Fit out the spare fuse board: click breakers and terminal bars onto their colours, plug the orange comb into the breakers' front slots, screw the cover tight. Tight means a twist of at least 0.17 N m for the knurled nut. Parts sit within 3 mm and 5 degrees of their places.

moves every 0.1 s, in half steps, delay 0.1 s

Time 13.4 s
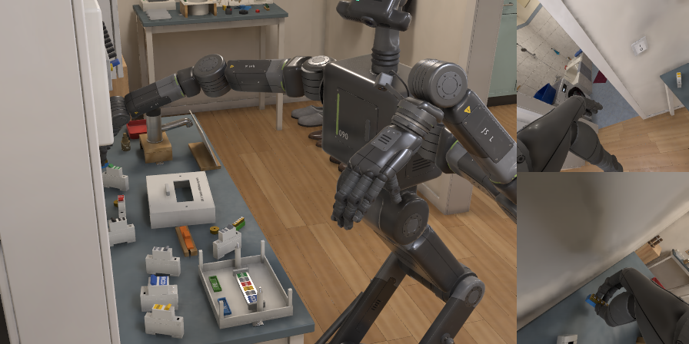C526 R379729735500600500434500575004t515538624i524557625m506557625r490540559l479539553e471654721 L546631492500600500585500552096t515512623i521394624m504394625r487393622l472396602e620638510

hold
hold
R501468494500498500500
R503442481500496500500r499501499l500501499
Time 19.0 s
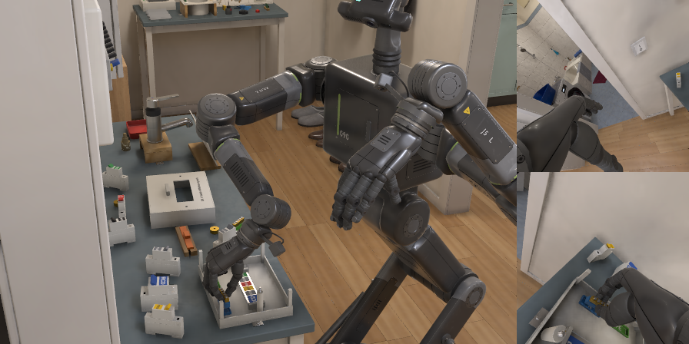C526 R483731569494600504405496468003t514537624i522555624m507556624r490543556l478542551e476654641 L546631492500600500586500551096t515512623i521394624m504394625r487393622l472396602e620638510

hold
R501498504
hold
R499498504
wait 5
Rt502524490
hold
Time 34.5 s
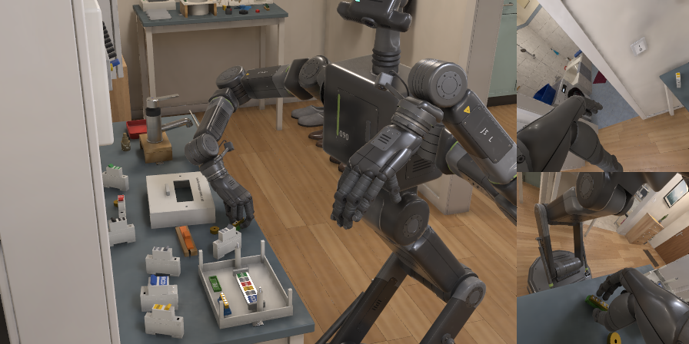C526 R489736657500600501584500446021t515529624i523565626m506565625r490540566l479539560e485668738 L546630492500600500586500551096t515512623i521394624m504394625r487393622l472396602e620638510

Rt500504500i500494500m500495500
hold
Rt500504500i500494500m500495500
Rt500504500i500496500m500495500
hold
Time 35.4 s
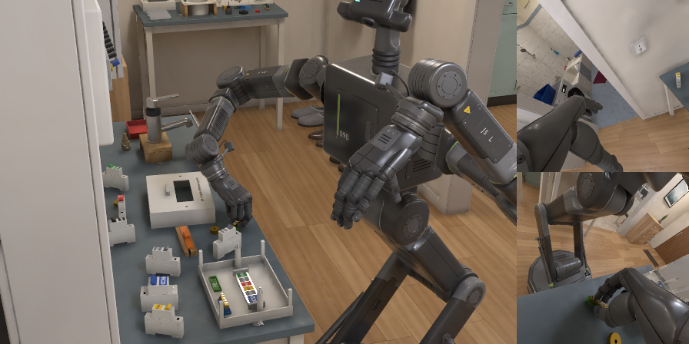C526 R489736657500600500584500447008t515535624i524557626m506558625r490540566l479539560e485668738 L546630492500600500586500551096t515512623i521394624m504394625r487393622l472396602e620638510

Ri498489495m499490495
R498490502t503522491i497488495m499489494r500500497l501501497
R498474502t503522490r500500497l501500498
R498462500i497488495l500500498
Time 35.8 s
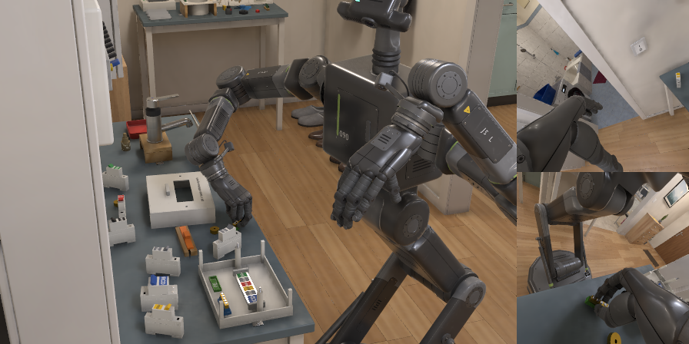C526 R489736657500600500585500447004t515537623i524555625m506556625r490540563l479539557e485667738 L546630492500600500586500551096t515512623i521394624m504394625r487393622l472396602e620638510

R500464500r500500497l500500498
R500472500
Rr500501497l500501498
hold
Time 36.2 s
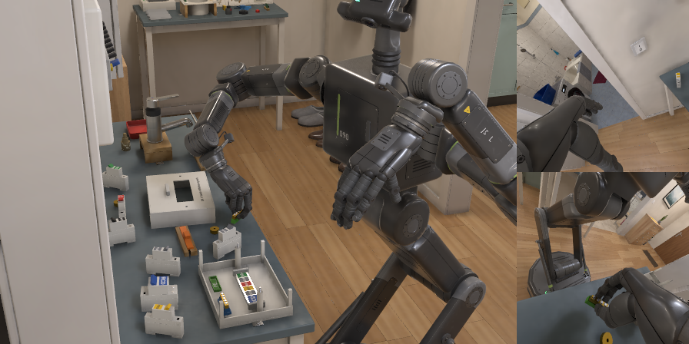C526 R489728657500600500585500447003t515537623i524556625m506556624r490540559l479540554e485665739 L546630492500600500586500551096t515512623i521394624m504394625r487393622l472396602e620638510

hold
R500472500i497487494r499501498l500501498
R500442498
R499408492500498500500
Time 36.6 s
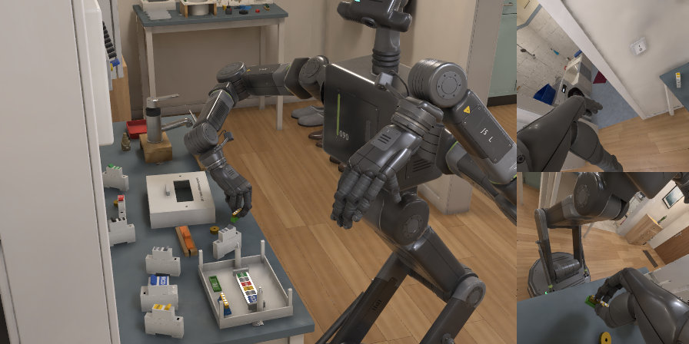C526 R489725657500600500584500446003t515537623i524555625m506556624r490542557l478541552e485663740 L546630492500600500586500551096t515512623i521394624m504394625r487393622l472396602e620638510

R497394480500492500500r500502499e479478483
R488406445500480498500
R482432408501468496500
R477464380501458494500
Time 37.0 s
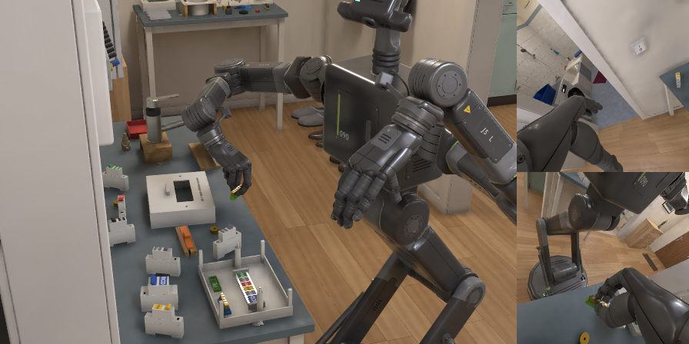C526 R487706650501600500589500455003t515537623i523555625m505556624r490543556l478541551e477664728 L546630493500600500586500551096t515512623i521394624m504394625r487393622l472396602e620638510

R475486370501454494500
R477498366501452496500
R477498370499452496500
R479498370497452496500e486482324
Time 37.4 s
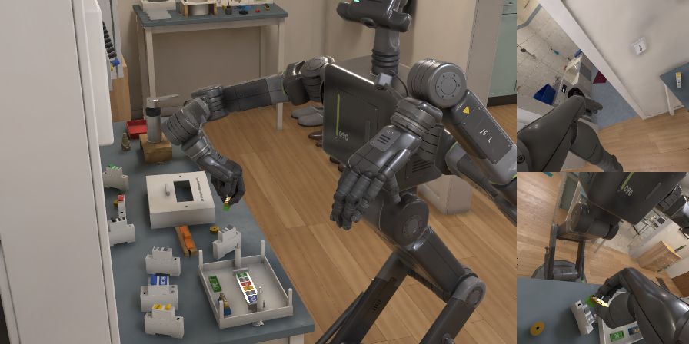C526 R482703623505600502599496485003t515537623i523555625m505556624r490543556l478541551e466670692 L545631492500600500586500551096t515512623i521394624m504394625r487393622l472396602e620638510

R480502374497454494500e499458330
R479516380497456496500e512448337
R480534398497462496500e528458355
R485556427498474498500e534480391
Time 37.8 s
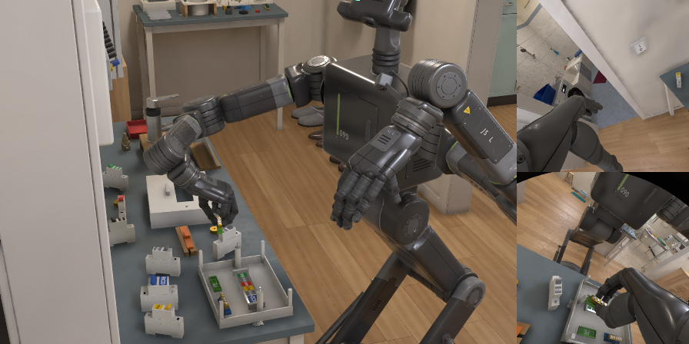C526 R478706598508600503598491517003t515537623i523555625m505556624r490543556l478541551e469661659 L546631492500600500586500551096t515512623i521394624m504394625r487393622l472396602e620638510

R491574459498484500500e534508429
R495588485e528530461
R500590498498498500500e523538478
R500576502e520532486
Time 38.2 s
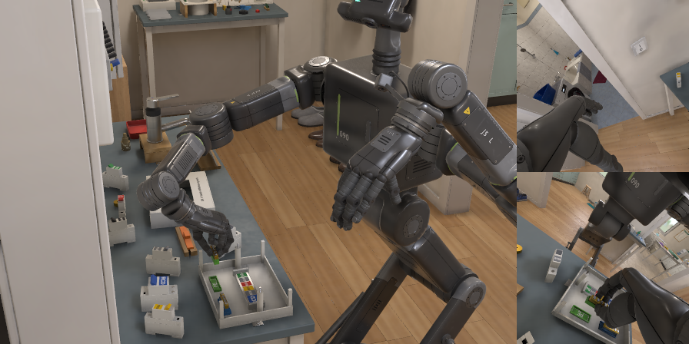C526 R477721590509600504596490527003t515537623i523555625m505556624r490543556l478541551e474665648 L546631492500600500586500551096t515512623i521394624m504394625r487393622l472396602e619638510

R500556502
R500528502
R501510504
hold
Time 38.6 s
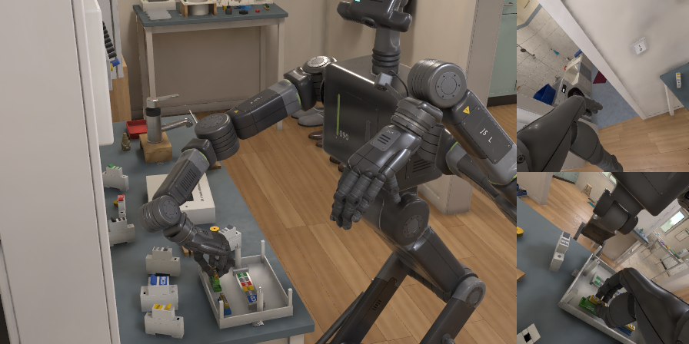C526 R477731590509600504596490527003t515537623i523555625m505556624r490543556l478541551e477669646 L546631492500600500586500551096t515512623i521394624m504394625r487393622l472396602e620638510

hold
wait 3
R503496504
hold
hold
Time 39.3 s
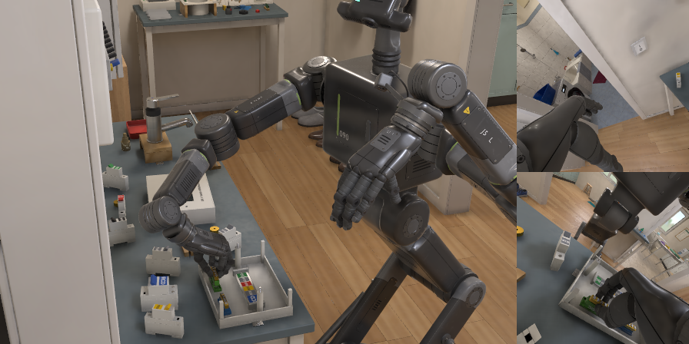C526 R477731590509600503596491527003t515537623i523555625m505556624r490543556l478541551e476669647 L546631492500600500586500551096t515512623i521394624m504394625r487393622l472396602e620638510

Rt502521491i497486494
hold
hold
hold
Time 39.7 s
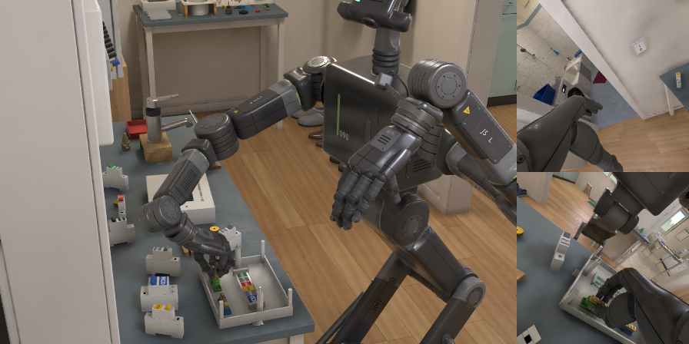C526 R477731590509600503596491527003t515537623i522555625m505556624r490543556l478541551e476669647 L546631492500600500586500551096t515512623i521394624m504394625r487393622l472396602e620638510

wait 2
R500502502498500500500
R498508502496498499500
R499516504
R501520504
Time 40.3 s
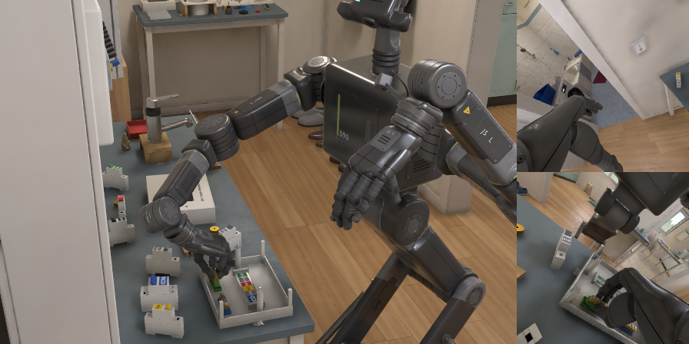C526 R476733590509600502596491528003t515537623i522555625m505556624r490543556l478541551e477670647 L546631492500600500586500551096t515512623i521394624m504394625r487393622l472396602e620638510

R502524502
R500526502
R500522502
Rt503522491i499487495
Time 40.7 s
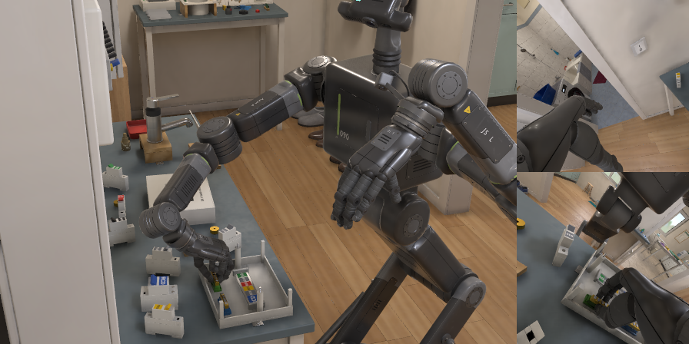C526 R477735590510600501596490528003t515537623i522555625m505556624r490543556l478541551e478671646 L546630492500600500586500551096t515512623i521394624m504394625r487393622l472396602e620638510

Rt502518493i499490496m500492497
Rt501512496i499493497m500495498r500499501l500500501
Rt500506499i499495499m500498500r500499502l501500502
R501524504t500503499i500497499m500499500r500498504l501499503
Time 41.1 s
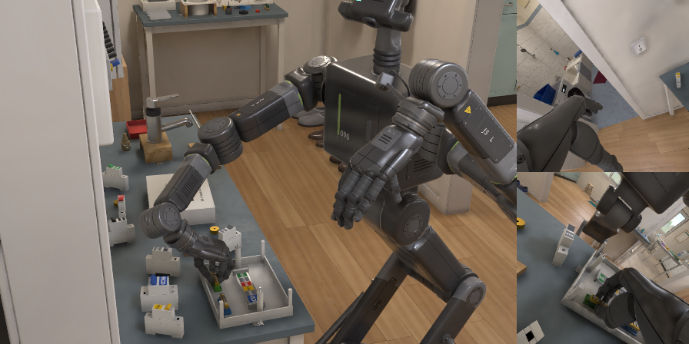C526 R477735590510600501596490528004t516537623i523556625m506556623r490543557l478541552e478671645 L546631492500600500586500551096t515512623i521394624m504394625r487393622l472396602e620638510

R501532504
R499536504r500499503l500499503
R499536504
R499528504
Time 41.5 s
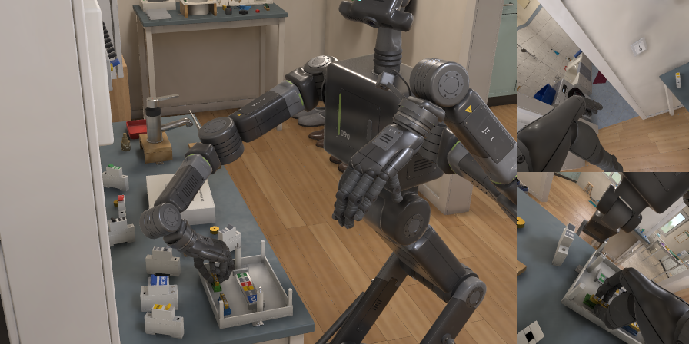C526 R477736590510600501596491528005t516536623i524556625m506555622r490541560l478540555e478671645 L547630492500600500586500551096t515512623i521394624m504394625r487393622l472396602e620638510

R499512504
R499500504t500504500i499496499r500500501l501500501
R498492502
R501490504r500500501
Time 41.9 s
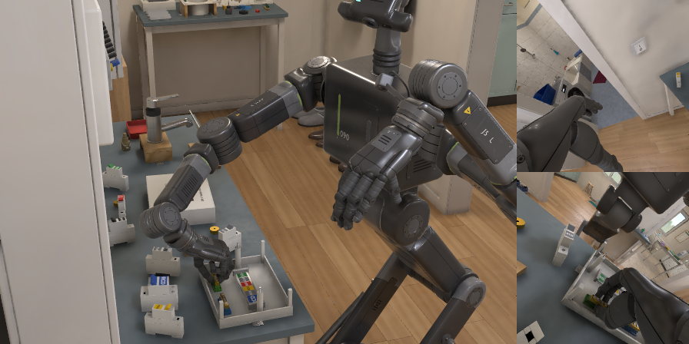C526 R477735590509600502596490528006t516536623i524557625m506557624r490541561l479540556e477671646 L546631492500600500586500551096t515512623i521394624m504394625r487393622l472396602e620638510

R501492504t500505499m500497499
Rt500507498i499494498m500495498
Rt501509497r500500499l500500499
Rt501510497i499494498m500494498
Rt501508497i499495498m500496498
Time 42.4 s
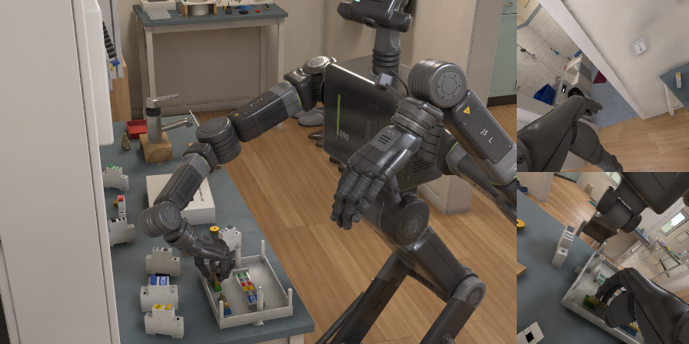C526 R477735590509600502596491528005t515536624i524556625m506556625r490541561l479540556e477671647 L546631492500600500586500551096t515512623i521394624m504394625r487393622l472396602e620638510

R500496502t500502499i499498499m500499499
R498498502t500499500i500501500m500501500r500500501l500500501
Rt500498500i500502500m500502500
R500500502t500498500i500502500m500502500
Rt500497500i500502500m500502500
R500496502i500503500m500503500
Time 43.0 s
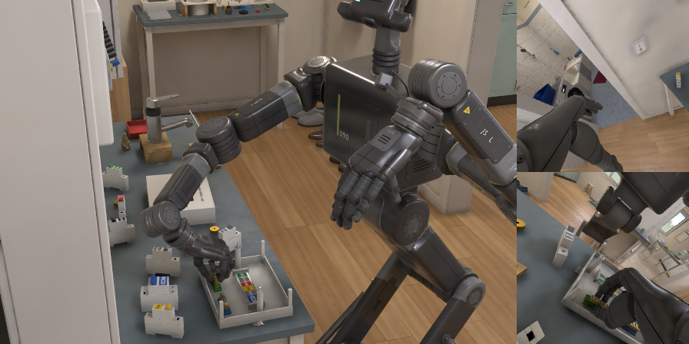C526 R477735590509600502596491528010t515534624i524559625m507559625r490541562l478540556e477671646 L546631492500600500586500551096t515512623i521394624m504394625r487393622l472396602e620638510

R501480504
R501460504e486478511
R501436504i500502500r500500501l501500501
R500420502t500499501m500501500r500500502l500500502
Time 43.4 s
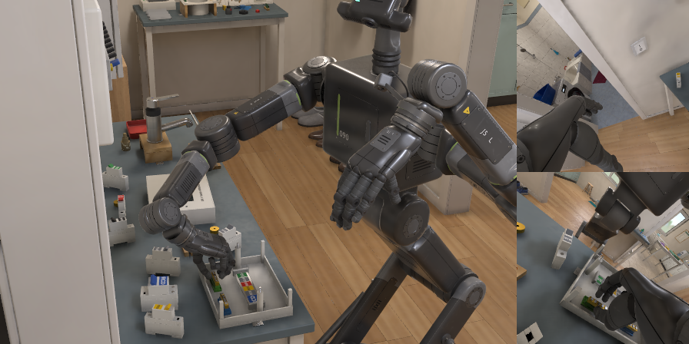C526 R477731590509600502596491528014t515532624i524561625m507561625r490541562l478540556e476669648 L546631492500600500586500551096t515512623i521394624m504394625r487393622l472396602e620638510

R502416502l500499502
R502422502t500499500r500500502l500500502
R501442504t500499500
R500458502r500500502l501500501
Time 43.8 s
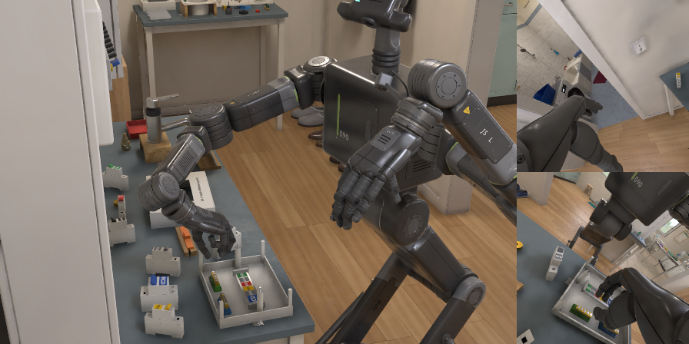C526 R477715590509600501596491528016t515531624i524563625m507562625r490541564l478539558e472663650 L546631492500600500586500551096t515512623i521394624m504394625r487393622l472396602e620638510

R501478504m500501500r500499501
Ri499500500r500499501
hold
hold
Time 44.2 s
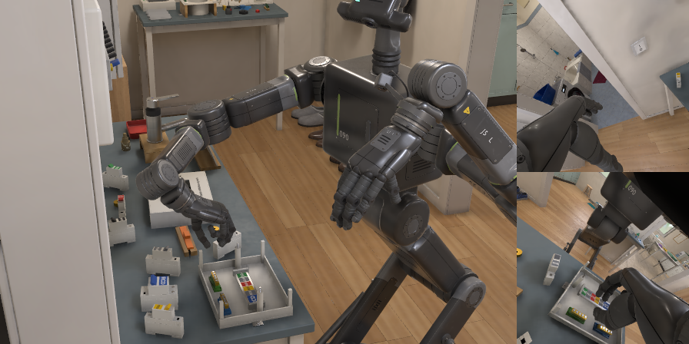C526 R477710590509600502596491528017t515531624i523563625m507563625r490540566l479539559e472660651 L546631492500600500586500551096t515512623i521394624m504394625r487393622l472396602e620638510

hold
hold
R502500502
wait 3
Rt500499500i500503500m500499500
Rt500490502i500513503m499493496
Rt500475502i497528502m498482477
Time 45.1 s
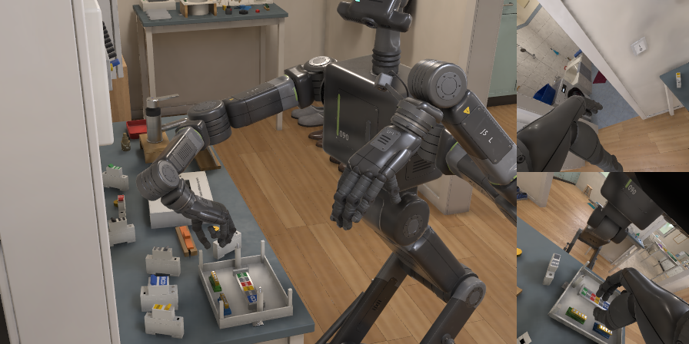C526 R477710590509600502596491528018t515530624i523564626m507563625r490540566l479539559e472661651 L546631492500600500586500551096t515512623i521394624m504394625r487393622l472396602e620638510

Rt500464500i493536499m499481460
Rt500467497i493530496m500489457
Rt500479496i497517496
Ri497506498m501499490
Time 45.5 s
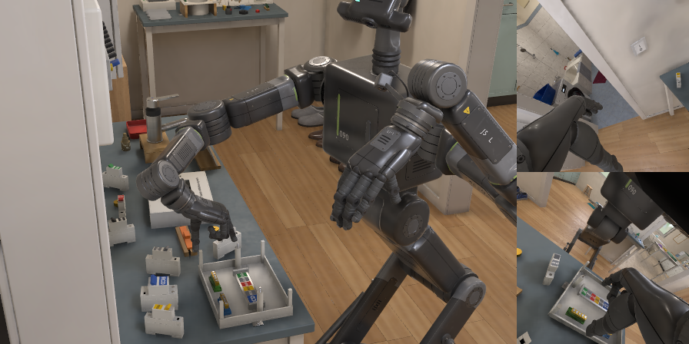C526 R477710590509600502596491528064t515494625i517602625m505543581r490540566l479539559e472661651 L546631492500600500586500551096t515512623i521394624m504394625r487393622l472396602e620638510

Rm501500496
Rm500500498
R492498510500508500500t500510501i499495501e494494511
R479496522500518500500t500516502i500490502e485494529
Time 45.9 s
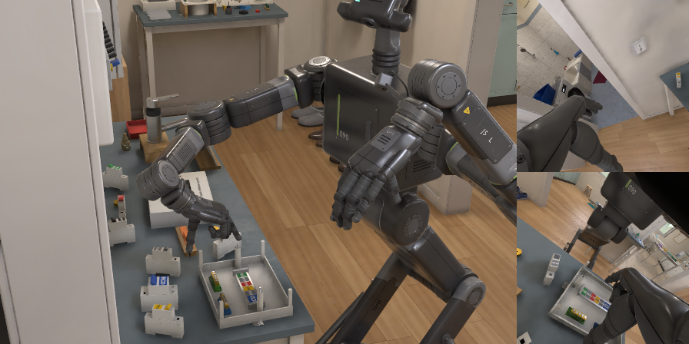C526 R477710590509600502596491527071t515488623i515605624m506543574r490540566l479539559e471660651 L546631492500600500586500551096t515512623i521394624m504394625r487393622l472396602e620638510

R458496540502534502500t500516501i500488501
R439494555504552501500t500513500i500487500
R421494571507566503500t500504500i500489500
R410490580507576503500t500504500i500495500e473494616
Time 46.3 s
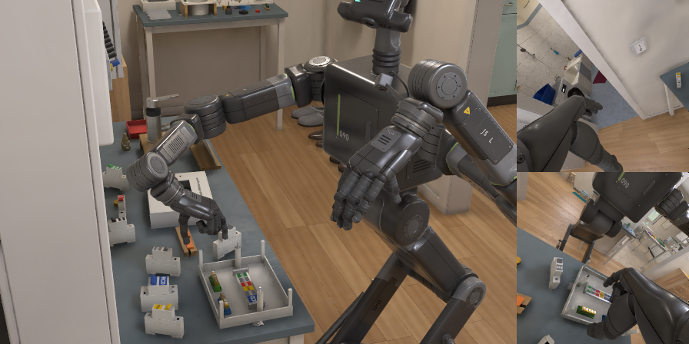C526 R469710596509600501599491506047t515505624i515592625m506543574r490540566l479539559e468660661 L546631492500600501586500551096t515512623i521394624m504394625r487393622l472396602e620638510

R405490585505580503500t500504500e480490621
R401490586505582503500t500511499i500493500m500500499r500500499l500500499e490490617
R403492586505582503500t500501500i500498500m501500500r499500500l500499500e499492612
R406490587505584503500t500506500i500492500m500500499l500500499e504490607
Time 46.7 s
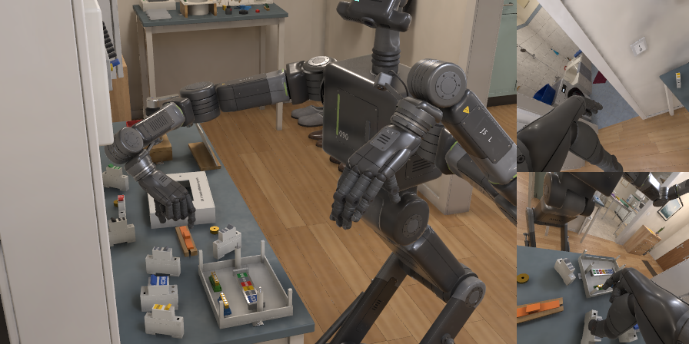C526 R447708615507600501584495446035t515513624i515583625m506543574r490540565l479539559e463659690 L546631492500600500586500551096t515512623i521394624m504394625r487393622l472396602e620638510

R408490589505584503500t500496500i500501500m500500501r500500501l500500501e512488603
R414492590505582503500t500497500e519488598
R420492591505582503500e522486594
R425490594505582503500e528484591
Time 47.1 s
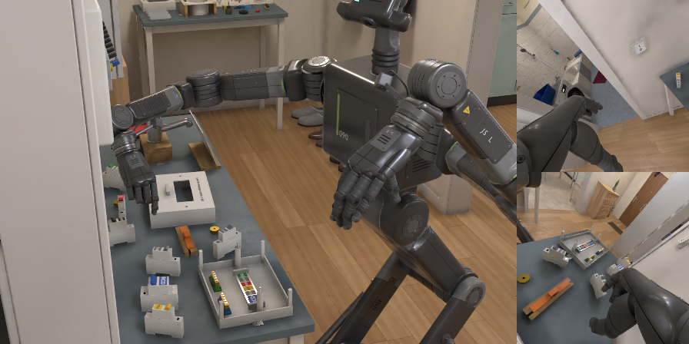C526 R429707633506600501540498408037t515511624i515583625m506543574r490540566l479539560e467656711 L546631492500600500586500551096t515512623i521394624m504394625r487393622l472396602e620638510

R431490595505582503500i500501500e531482586
R437490594505582503500e536480581
R443492595503582504500
R448490596503582504500
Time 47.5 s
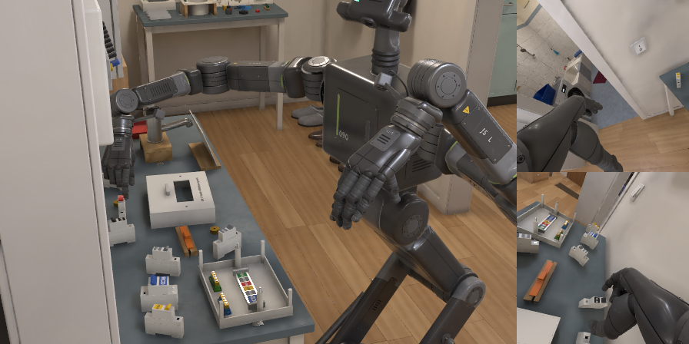C526 R415705652505600501482502402039t515510624i515584625m506543575r490540566l479539560e474652727 L546630492500600500586500551096t515512623i521394624m504394625r487393622l472396602e620638510

R454492599503582504500
R459490603503584504500
R465490603502582502500
R469490605502584502500
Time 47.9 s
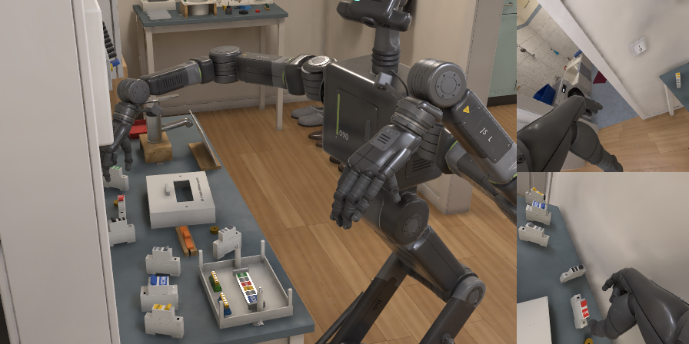C526 R407704670503600501437502422039t515510624i515584625m506543575r490540566l479539560e480650736 L546630492500600500586500551096t515512623i521394624m504394625r487393622l472396602e620638510

R471490604502584502500
R473492604503584504500
R473492604503584504500
R473494604500584502500
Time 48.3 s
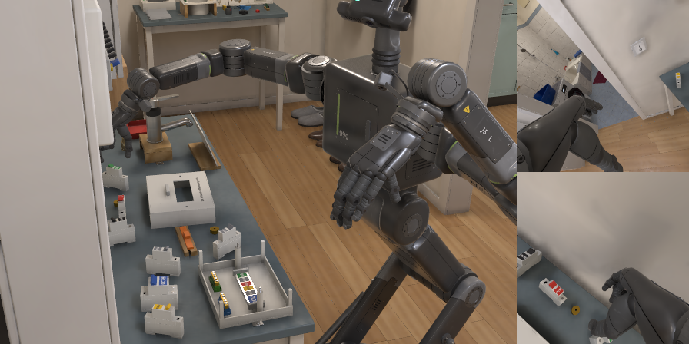C526 R400702694502600501403502477039t515510624i515584625m506543575r490540566l479539560e487647745 L546630492500600500586500551096t515512623i521394624m504394625r487393622l472396602e620638510

R475508602500582502500
R479534589500572502500
R485556564500552502500
R492564536500528500500e490508490
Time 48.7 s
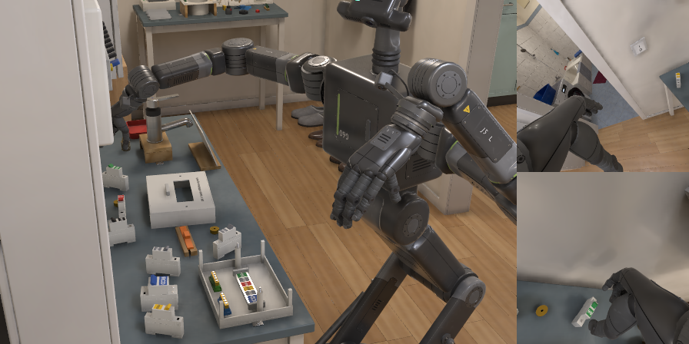C526 R395706713500600500405500530039t515510624i515584625m506543575r490540566l479539560e487648744 L546630492500600500586500551096t515512623i521394624m504394625r487393622l472396602e620638510

R498548511502510500500e492506491
R500522500e495500495
hold
hold
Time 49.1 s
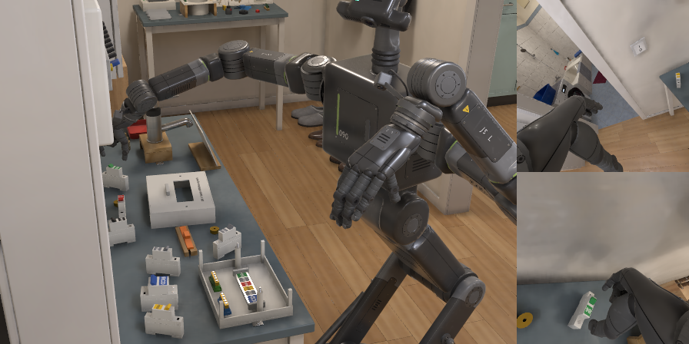C526 R395714716501600500407500537039t515510624i515584625m506543575r490540566l479539560e486649743 L546630492500600500586500551096t515512623i521394624m504394625r487393622l472396602e620638510

hold
hold
hold
R500498498
hold
hold
R500498498
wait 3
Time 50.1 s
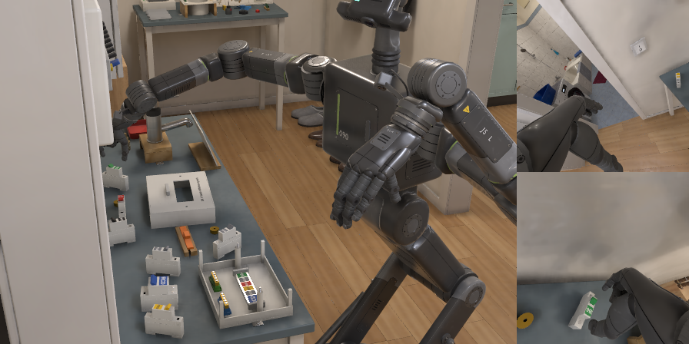C526 R394714715500600501407500537039t515510624i515584625m506543575r490540566l479539560e485649743 L546630492500600500586500551096t515512623i521394624m504394625r487393622l472396602e620638510

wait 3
R500518500
R500536498498500500500
R500544498
R500540498
R502532498
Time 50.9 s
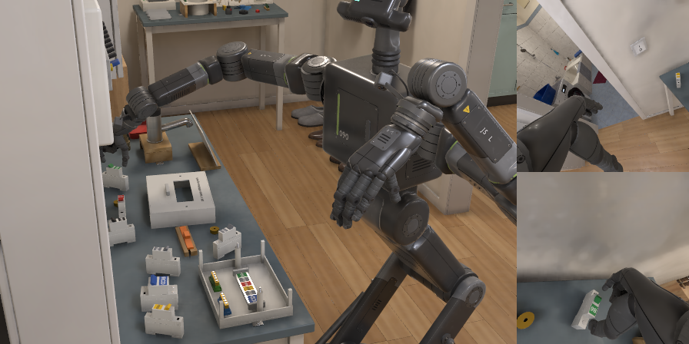C526 R394721715500600500407500537039t515510624i515584625m506543575r490540566l479539560e484651741 L546630492500600500586500551096t515512623i521394624m504394625r487393622l472396602e620638510

R502524500
R502512500
hold
hold
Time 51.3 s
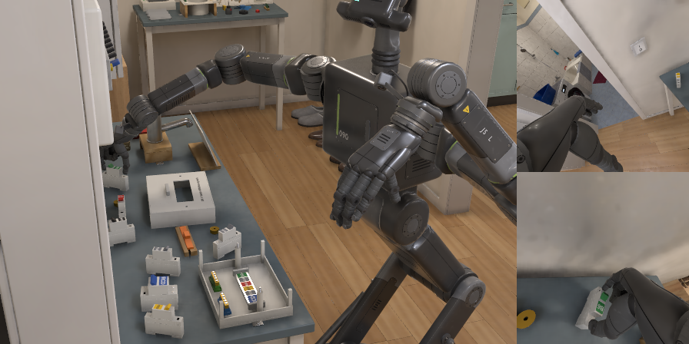C526 R394726715500600500407501537039t515510624i515584625m506543575r490540566l479539560e484652741 L546630492500600500586500551096t515512623i521394624m504394625r487393622l472396602e620638510

Rt500503500i500497500
Rt500505500i500495500
R500498500
Rt500504500i500495500
Rt500504500i500495500
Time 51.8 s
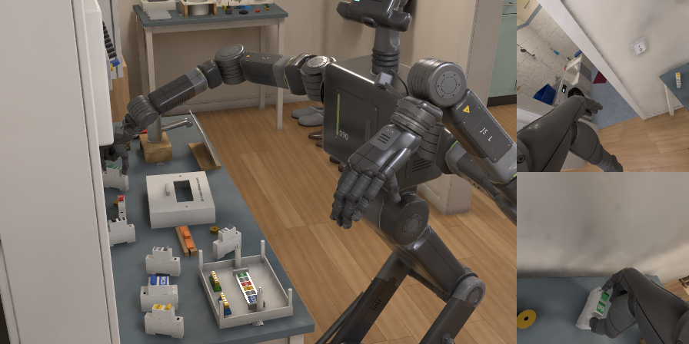C526 R394725715500600500407500537032t515514624i515579625m506543575r490540566l479539560e484652741 L546630492500600500586500551096t515512623i521394624m504394625r487393622l472396602e620638510

hold
Rt500499500i500499500
Rt501505499i501494499m500500499r500500499l500500499
Rt501511499i501487498m500500497r500500497l500500497
Rt501518497i502482496l501500497
R500494500m500500497r500500497
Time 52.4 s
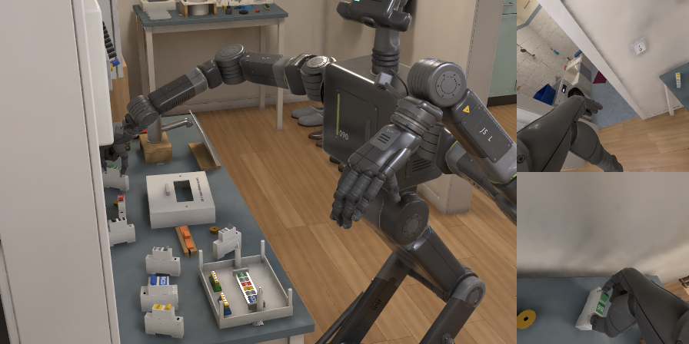C526 R394726715500600500407500537025t515518624i515573625m506543573r490540564l478539558e484652741 L546630492500600500586500551096t515512623i521394624m504394625r487393622l472396602e620638510

R500476500t501518496i502483496m500500497r500500497l501501497
R500456500t501518497m500500497
R502446500m500500497r500500497
R502452500500502500500m500500497r500500497l500500498
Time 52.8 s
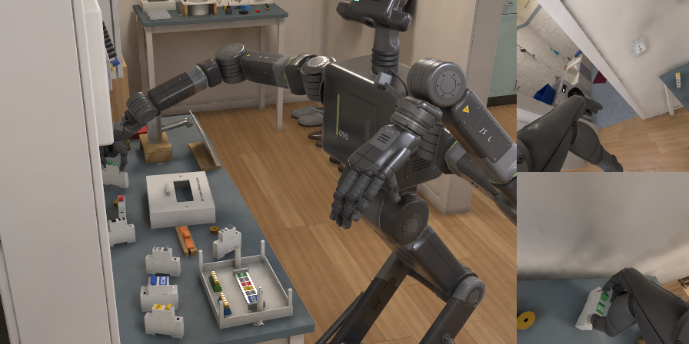C526 R394720715500600500407500537025t515519624i516573625m506543569r490540561l479540555e485650742 L546630492500600500586500551096t515512623i521394624m504394625r487393622l472396602e620638510

R502470498
R500488500m500500497r500501497l500500498
hold
Rm500500497l500501498
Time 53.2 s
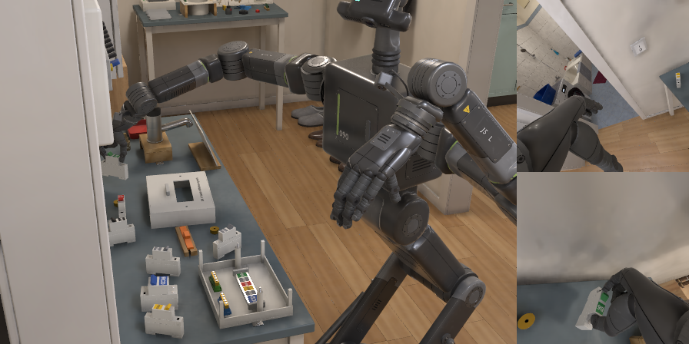C526 R394715715500600500407500538025t515519624i516573625m506543566r490541558l479540553e485650743 L546630492500600500586500551096t515512623i521394624m504394625r487393622l472396602e620638510

hold
R501482496500498500500m500501498r499501499
R505454491500494500500
R512432474500478502500
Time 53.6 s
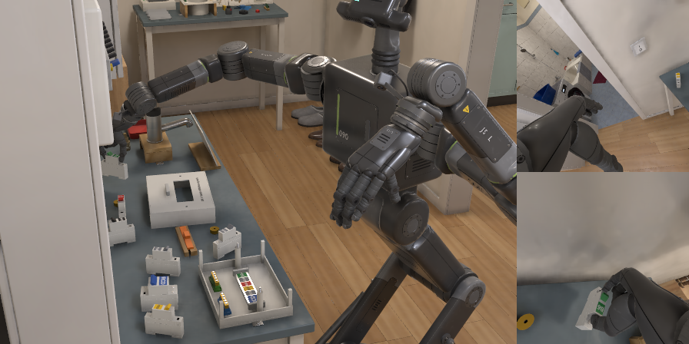C526 R394715715500600500407501538025t515519624i516573625m506544563r490541557l478541551e485649743 L546630492500600500586500551096t515512623i521394624m504394625r487393622l472396602e620638510

R523430445500454502500m500501500r500502499l500501500
R533446419500434500500
R539468406500422500500
R539482400500418500500
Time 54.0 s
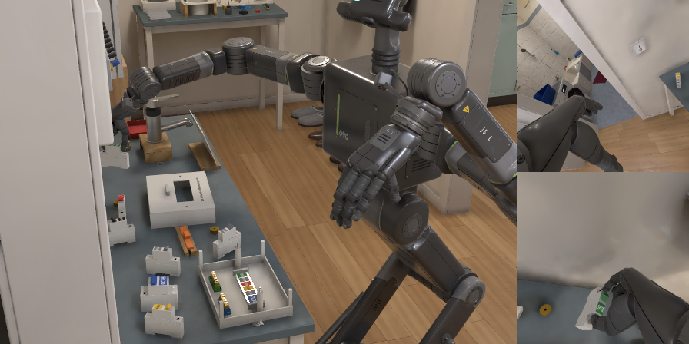C526 R399702703500600500400500504025t515519624i516573625m506545563r490543556l478542551e489646746 L546630492500600500586500551096t515512623i521394624m504394625r487393622l472396602e620638510

R539488400500416500500
R539490398498416500500
R541490399498416500500e481496483
R546490401500416498500e473502472
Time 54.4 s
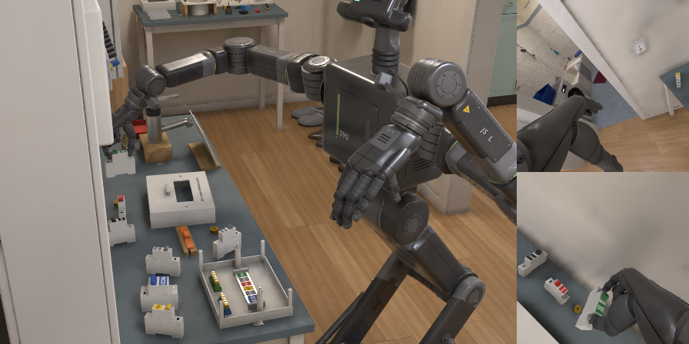C526 R407699683499600500415499448025t515519624i516573625m506545563r490543556l478542551e487647745 L546630492500600500586500551096t515512623i521394624m504394625r487393622l472396602e620638510

R548488400500416500500e470504469
R554492403500416500500
R559488405500416500500
R565488408500418500500
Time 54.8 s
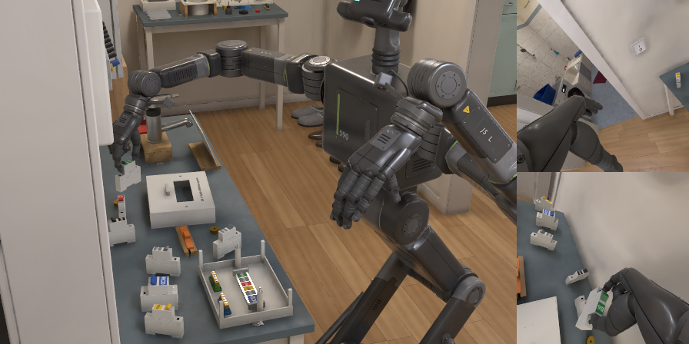C526 R415698665499600500451500413025t515519624i516573625m506545563r490543556l478542551e482647740 L546631492500600500586500551096t515512623i521394624m504394625r487393622l472396602e620638510

R571490408500416500500
R576490412500416500500
R581488415500418500500e460506432
R589488414500416500500e461502426
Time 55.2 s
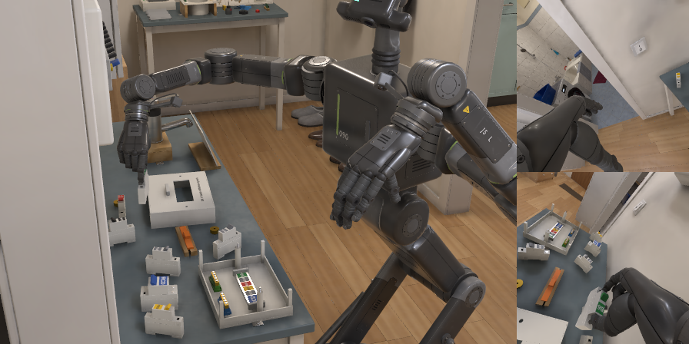C526 R431696644499600500515500401025t515519624i516573625m506545563r490543556l478542551e472650725 L546630492500600500586500551096t515512623i521394624m504394625r487393622l472396602e620638510

R593488417500418500500e464500423
R601490417502416498500
R604488421502418500500
R608488422500418500500
